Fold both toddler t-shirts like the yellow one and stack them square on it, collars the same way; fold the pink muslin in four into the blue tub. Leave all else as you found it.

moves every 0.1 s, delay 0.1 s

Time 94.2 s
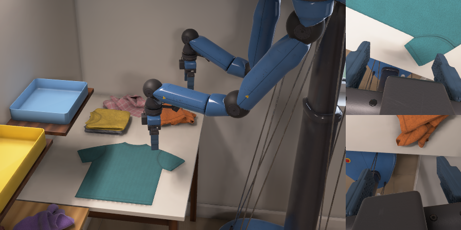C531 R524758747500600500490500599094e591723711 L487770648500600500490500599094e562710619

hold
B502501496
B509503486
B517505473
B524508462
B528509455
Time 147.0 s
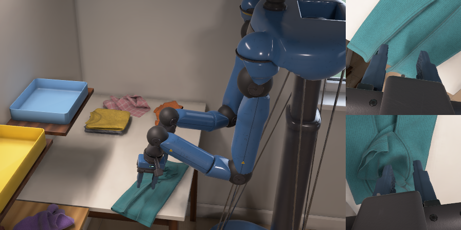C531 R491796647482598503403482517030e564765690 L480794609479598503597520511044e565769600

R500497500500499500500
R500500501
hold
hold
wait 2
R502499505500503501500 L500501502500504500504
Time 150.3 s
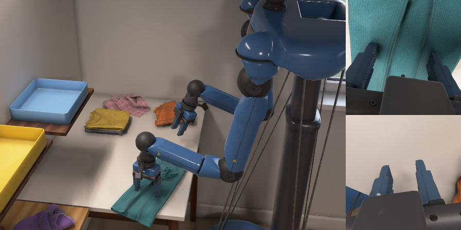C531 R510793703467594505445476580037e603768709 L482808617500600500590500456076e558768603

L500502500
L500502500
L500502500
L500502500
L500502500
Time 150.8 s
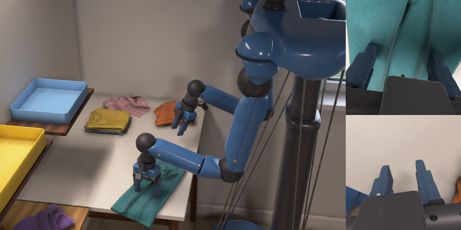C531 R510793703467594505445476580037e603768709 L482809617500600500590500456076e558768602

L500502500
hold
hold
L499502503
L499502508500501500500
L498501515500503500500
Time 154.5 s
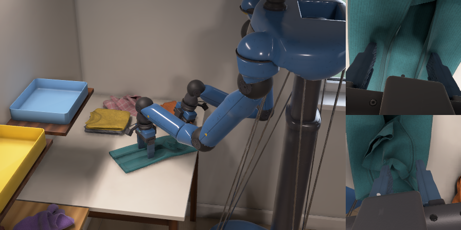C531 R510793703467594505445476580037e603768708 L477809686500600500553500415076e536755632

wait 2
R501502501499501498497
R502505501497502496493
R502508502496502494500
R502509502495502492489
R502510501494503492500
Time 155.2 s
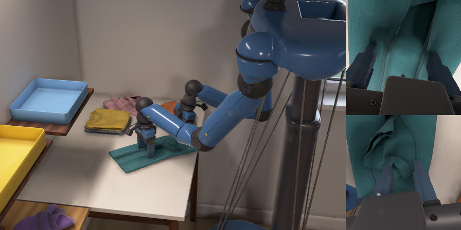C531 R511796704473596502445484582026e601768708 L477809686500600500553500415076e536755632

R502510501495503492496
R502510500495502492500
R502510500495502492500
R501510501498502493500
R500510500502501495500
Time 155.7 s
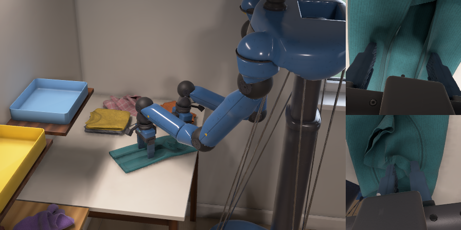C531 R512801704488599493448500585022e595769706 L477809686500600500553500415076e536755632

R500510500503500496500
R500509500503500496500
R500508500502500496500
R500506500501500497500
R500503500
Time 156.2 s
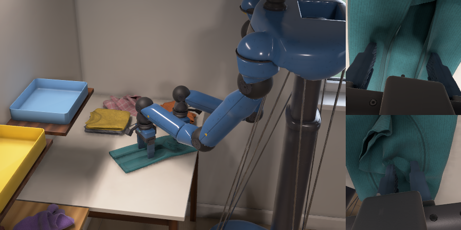C531 R512807704496600498448500586022e591769707 L477809686500600500553500415076e536755632

hold
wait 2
R499501500
R499502500
R500502500
R500502500
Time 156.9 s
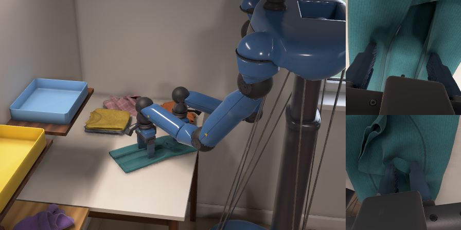C531 R512807704497600498448500586022e591769707 L477809686500600500553500415076e536755632

R500503500
hold
hold
R500502501
hold
hold
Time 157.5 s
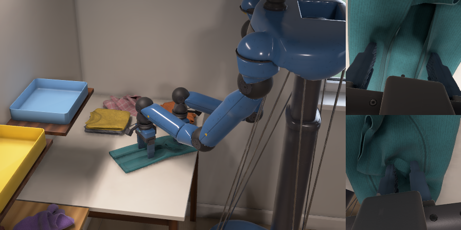C531 R512808704497600498448500586022e591769707 L477809686500600500553500415076e536755632

R499501500
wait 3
R500494500501498502500 L501496500500499501497
R500487500502496504503 L500490500500497502492
R500482501503495505500 L499485499501496503500
R499480500503494506504 L499483498501495503500
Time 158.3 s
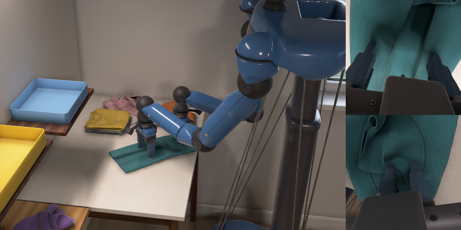C531 R512804704493600500445496583022e593769707 L476806686498600500555501416076e537756632

R498485499503492505500 L499487497501492502500
R496492499502490503500 L499492496502489502500
R493496498501489501500 L498495494503488501500
R489496498500488500504 L496495493503487500500
R485496497500487499500 L496496491503486500495
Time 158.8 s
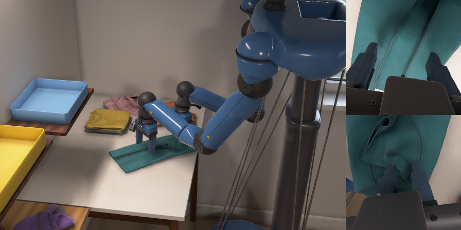C531 R509798703486599501431490572030e591769707 L476801683494600504569507428068e538758629

R482497497500487499500 L495496488503485500492
R479498496500487499500 L494496487503486500500
R476498496501487500504 L494497487503486500500
R474497496501487500500 L494498486503486500500
R473497495500487500500 L493497486503486501495
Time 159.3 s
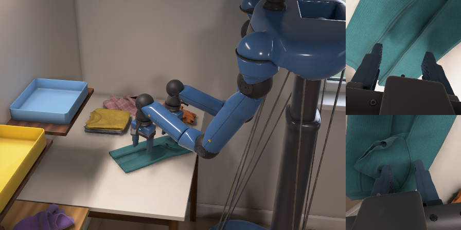C531 R499797702488599499417490554034e580769706 L473799677493599507585510448060e539759625

R472498495500488500500 L492498486503486501500
R471499495500488499505 L493499486503486500497
R471499494500487499500 L493499486503486500500
R472499494500487500500 L492498487503486500500
R474499494501487500500 L492499489503486500500
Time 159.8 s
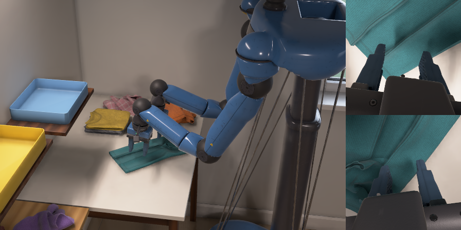C531 R482796698490599496405492530039e561765705 L468798669489599511596513477052e540761620

R476499494501487500500 L494500491503486500497
R477500493501486499500 L494500491502486498500
R477501492501485498503 L494501492501487496500
R477502491501484498500 L494502492500487495500
R477504490501484497500 L494503492500486495500
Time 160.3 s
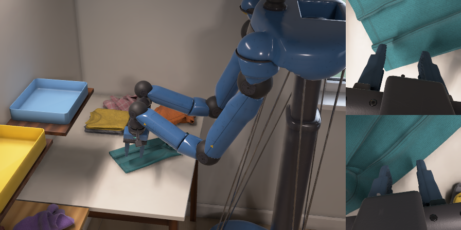C531 R468797694494600496400494502039e547760703 L465798664490599512599510504049e538760619

R477505489502485497500 L493504493501486495500
R476506489502485498500 L493505493501486495496
R476507488502484498500 L493505494501487496500
R476507487501484498500 L493506495501487496500
R476507487501484498500 L493507495501486495500
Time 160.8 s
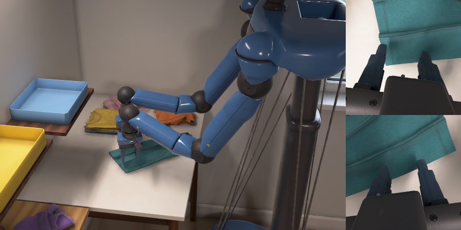C531 R455801688501600498404501471042e531750699 L461801660496599512595500530045e533759619

R477508487502485498503 L493507495501487495500
R480507489502488498500 L494505496500489496500
R485505492501491499500 L496504497500492497500
R492502495500495500500 L498502499500496499500
hold
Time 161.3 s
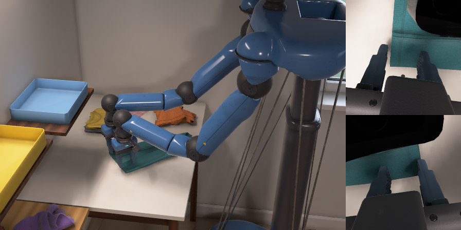C531 R445804682505600501413505451045e520739695 L458804658501599512587493548045e530757619

hold
hold
hold
hold
R499503498500500499500 L499503499500500499500
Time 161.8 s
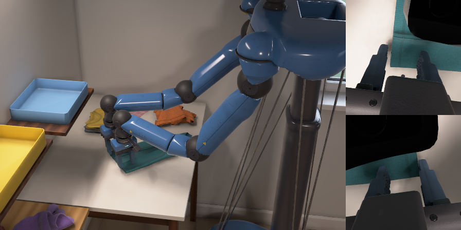C531 R444804682505600501414505450045e520739695 L458804658501599512587493549045e530757619

R498506497501500498500 L498507497
R496507496501500498500 L497508497500499499500
R497507496501500498500 L497508497500499498500
L498504498500500499500
hold
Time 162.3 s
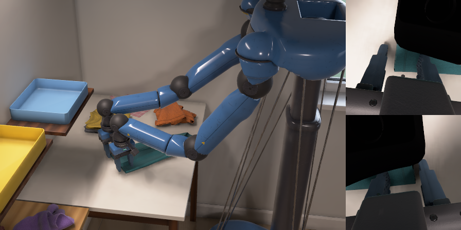C531 R443808680509600503414509450045e515733693 L456808657503599512586491550045e528756618

hold
hold
R500500500 L500500500
L500501500
R500501500 L500501500
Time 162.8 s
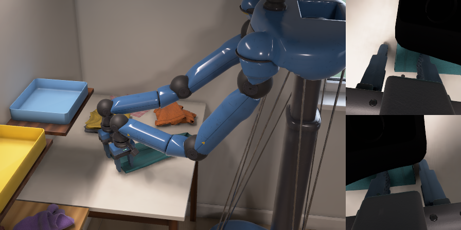C531 R443808680508600503414509450045e515732693 L456808657503599512586491550045e528756618

R500502500 L500502500
L501503500
R500501500 L501503501
L500503501
R500502500 L500502500
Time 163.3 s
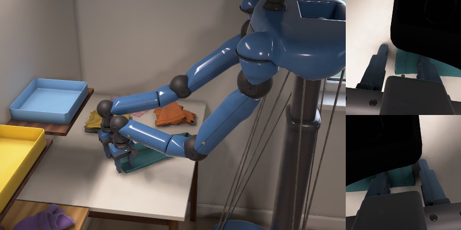C531 R443809680508600503414509450045e514732693 L456809657503599512586491550045e528756618

R500502500 L500503500
R500503500
R500503500
R500502500500500500493 L500503500500500500492
hold
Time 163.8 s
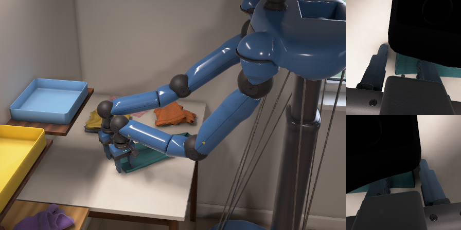C531 R443810680508600503414508450044e514731693 L456809657503599512586492550045e528756619

hold
hold
L500503500501500499500
hold
R500502500500500500490 L501503500500500500493
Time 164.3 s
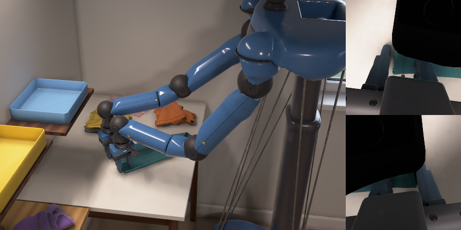C531 R443810680508600503414508450038e514731693 L456809657503599512586491550037e528756618

R500503500500500500490
L500503500500500499497
L500503500500500499490
R500504501500500500490 L500503500500500500490
R500504501500500500490
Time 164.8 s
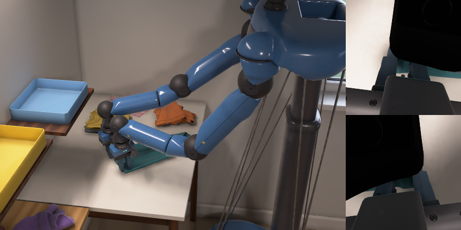C531 R443810680508600503414509450028e514731693 L457809657503599512586491550019e528756619

R500504500500500500490 L499504500500500500504
hold
L499503499
R500504500499500500503
R500504500499500500494 L500503500500500500490
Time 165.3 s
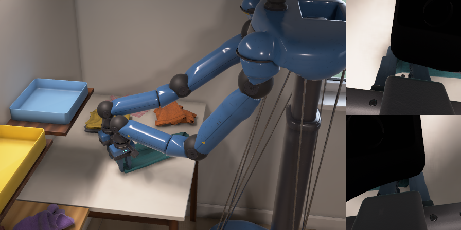C531 R443810680508600503414509450022e514731693 L456810657504599512586491550023e527756619

R501504501500500500490 L500504500500500500490
R501503501500500500490 L500504500500500501490
R501504500500500500490 L500504499
L500503499
R500504500
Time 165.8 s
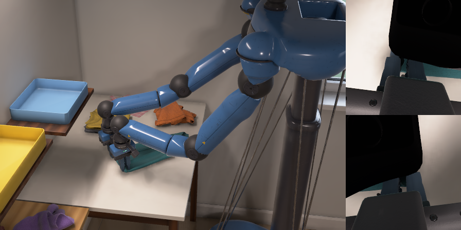C531 R443810680508600503414508450013e514731693 L456809657503599512586491550014e528756618

R500504500500500500494 L500504499500500499494
L500504499500500499493
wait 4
R500503500
hold
hold
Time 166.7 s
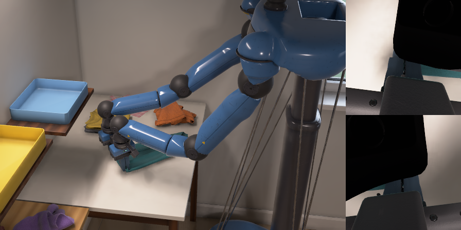C531 R443809680508600503414508450008e514732693 L456809657503599513586491550007e528756618

R500504500
hold
hold
R500503500
hold
hold
R500504500 L500504499
hold
hold
R500503500
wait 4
R500504500
hold
hold
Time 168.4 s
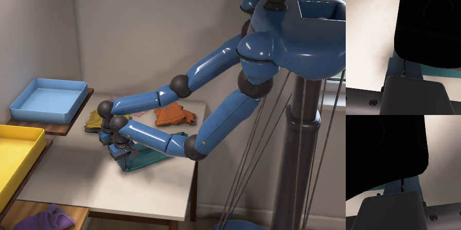C531 R443810680508600503414508450008e514732693 L456809657503599513586491550007e528756618

R500503500
hold
hold
hold
hold
hold
R500504500
hold
R500503500
hold
hold
hold
hold
hold
hold
R500504500
hold
hold
R500503500
hold
hold
hold
hold
hold
hold
R500504500
hold
R500503500
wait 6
R495502498498500503500 L496503497497500504500
R491500496495500506500 L491501494495500508500
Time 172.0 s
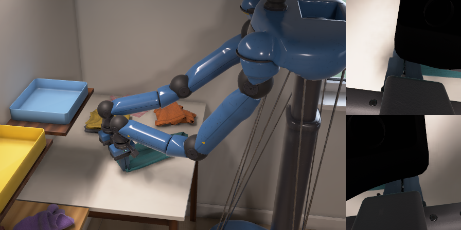C531 R443809680507600503414508450008e514732693 L456809657503599512586492550007e528756618

R487499493493501510500 L488500491493500511500
R484499491492501513500 L485500490492500513500
R482498491493500513500 L483499489492500513500
R481498490494500512500 L481499488493500512500
R480498488494500510500 L480499488494500510500
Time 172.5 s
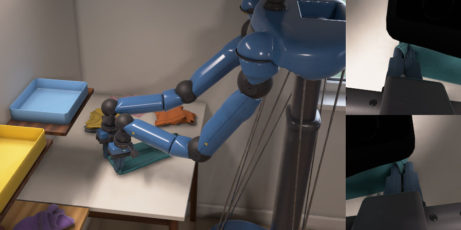C531 R435808676487599490414484451007e520739695 L448808652481598499585517549006e531758619

R479498488494500509500 L480499488494500509500
R481497490495500509500 L481498489494500510500
R485496492495500509500 L485496491495500509500
R493494496496500508500 L493493495496500507500
R499490500497500505500 L500490499497500505500
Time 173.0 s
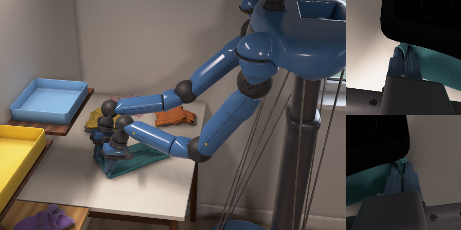C531 R425807670471594480419465453007e520739695 L439807646465593489581536546005e531758619

R504484502498500503500 L504485503498500503500
R507480504499500503500 L507481504499500502500
R510481506 L510480505499500502500
R512482507499500501500 L512481506
R514482508 L514482508
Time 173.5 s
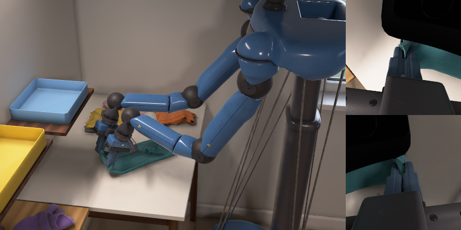C531 R429797673466591478421459455007e528748698 L443797649460591487579542545005e536760619

R516482509 L516482509499500501500
R518482510500500501500 L518482509
R519483510 L519483510
R520484511 L520484511
R521484512 L521484511
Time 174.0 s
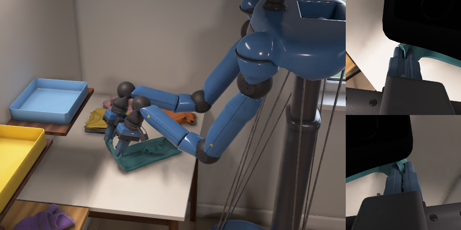C531 R439787678464591477421458455007e537754701 L453787654459590486579543545005e540761621

R523485512499500500500 L523485512499500501500
R525487513 L525486513
R526490513500500501500 L526490513
R525493513 L525493513
R524498513500500499500 L524498513
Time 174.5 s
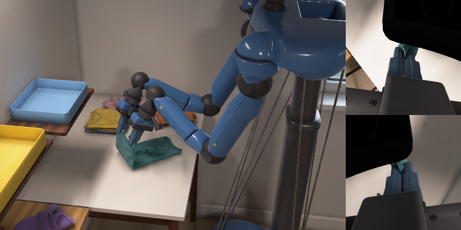C531 R452780685463590477422456455007e545759703 L465781661458589486578544544005e545762622

R524502513500500498500 L524502512500499499500
R524505513501500498500 L524505512501499498500
R524506512 L524506513
R524507512501500498500 L524507512501500498500
R524509512501500498500 L524508512
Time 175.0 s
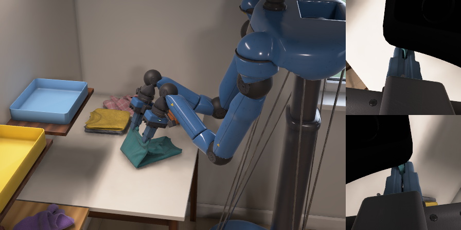C531 R467783693466591478421459455007e558765706 L480783669460591486579542545005e551764622

R524513512501500498500 L524512512501500498500
R523516512502500497500 L524517512502500497500
R523519512502500497500 L523520511502500497500
R522521512502500497500 L522520511502500497500
R521520511502500497500 L522519510501500497500
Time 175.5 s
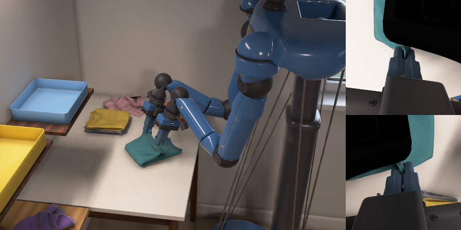C531 R478791699469593480419464454007e568767707 L492791675463592489580537547005e556765621

R520516510502500497500 L520517510501500497500
R518514509502500497500 L518515510502500497500
R517513509501500497500 L517513508502500497500
R516511509501500497500 L516511507502501497500
R515510507502500497500 L515509507502501497500
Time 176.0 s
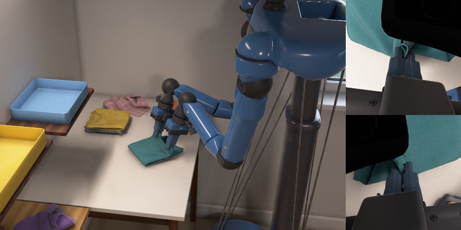C531 R489800704475595482417469453007e578769707 L502800680468594491582532547005e560766619

R511507506502500498500 L512507506501500497500
R508505504501500499500 L508505504
L504503502501500499500
hold
R500500500
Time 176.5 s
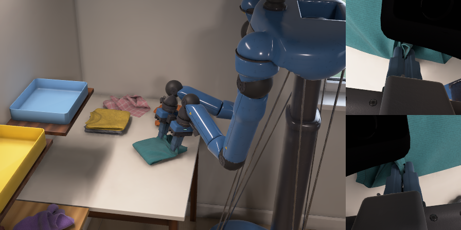C531 R493802706477596484417472452007e583769707 L507803683471596494583528548005e561767618

hold
R501500501 L501500500
R502501502501500499500 L502500502
R504502504 L504501504500500499500
R506502506 L506503506
R508503508501500499500 L508504508501499498500
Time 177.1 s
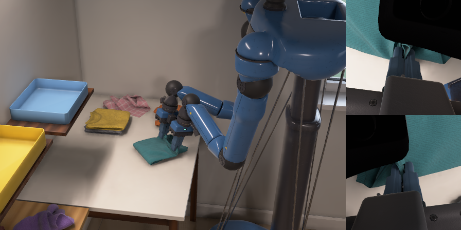C531 R494803707478596485416474452007e583769707 L508803683472596494583528548005e561767619

R509504509 L509503508
R509504509501500499500 L509503508501500498500
R507503507501500499500 L507503507
R505502505501500499500 L505502505
hold
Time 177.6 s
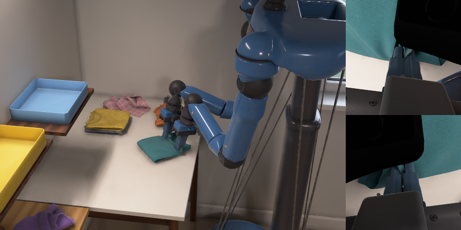C531 R499805712479597486416475452007e587769707 L512805688475597495584525549005e561766621

R501501501
hold
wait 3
R499500499 L500500499 B500499500
R499500498 L499500497 B499498500
R498500497 L499500496 B499496500
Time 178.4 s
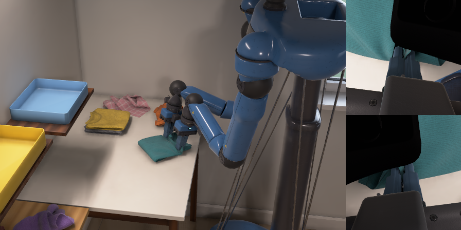C531 R499805712480597487416476451007e587769707 L513805688475597495584524549005e562766621

R498500495 L499500495 B499495499
R498500494 L497500494 B498493499
R497500492 L496500492 B498492500
R496500491 L497500491 B498490500
R496500490 L497500489 B498489500
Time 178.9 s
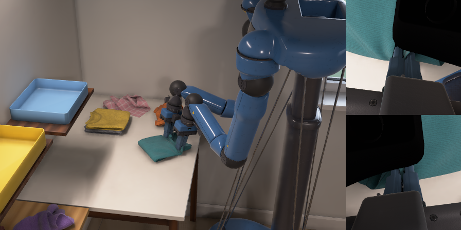C531 R499805712480597487416476452007e588769710 L513805688475597495584524548005e563767622

R496500489 L496500489 B497488500
R495500488 L495500488 B497488499
R495500487 L495500486 B497487499
R495500486 L495500486 B497486500
R494500486 L494500486 B497485500
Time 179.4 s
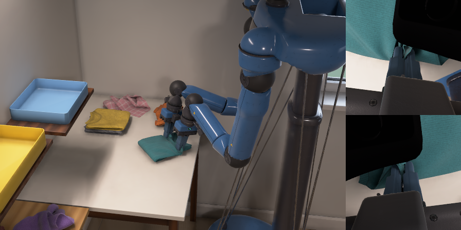C531 R499805712480597487416476452007e588769716 L513805688475597495584524548005e567768624

R494500486 L494500485 B496485499
R494500485 L495500485 B496484499
R494500484 L495500485500499500500 B496484499
R494500485 L494500484 B497484499
R494500485 L494500484 B497485500
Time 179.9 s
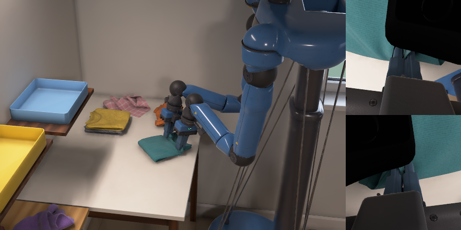C531 R499805712480597487416476452007e588769726 L513805688475597495584524549005e573769628

R494500485500499500500 L494500485 B497485500
R494500486 L494500486 B496486499
R495500487 L495500487 B497486499
R495500487 L496500487 B497487500
R495500488 L496500487 B497487500
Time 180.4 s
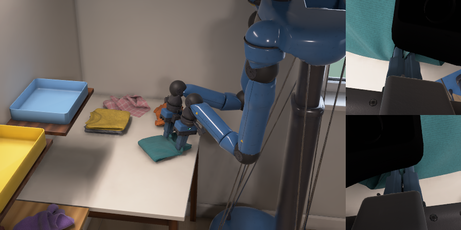C531 R499805712480597487416476451007e587769731 L513805688475597496584524548005e577769631

R496500489 L495500488 B497489499
R496500491 L496500490 B498490499
R497500492 L497500491 B498491500
R497500492 L497500492 B498492500
R497500494 L498500494 B499494500
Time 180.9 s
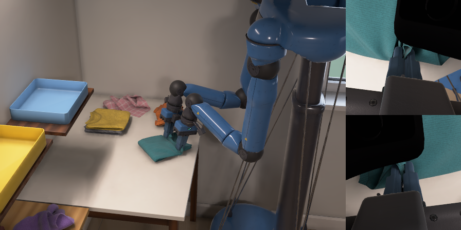C531 R499805712480597487416476451007e587768736 L513805688475597495584524548005e581769635

R498500496 L499500496 B499495500
R499500497 L499500497
L499500498 B500499500
hold
hold
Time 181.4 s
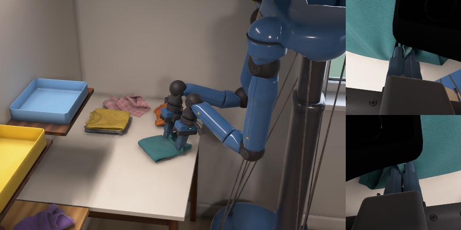C531 R499805712480597487416476452007e586768737 L513805688475597495584524548005e582769636

hold
R500500500
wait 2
R496494498499500501500 L496494498499500501500
R491487497498500503500 L491487497498500503500
R487481496498500505500 L487481495497500505500
